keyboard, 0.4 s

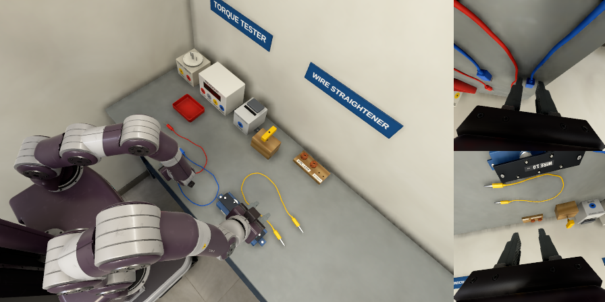R 124 775 202, 56 67 50, -67 0 75, 38. L -232 974 454, -48 72 51, -73 0 -69, 29. Base. Camera 996, 2 88 47, 100 -3 0

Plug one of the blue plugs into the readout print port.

L> f1 i1 x29
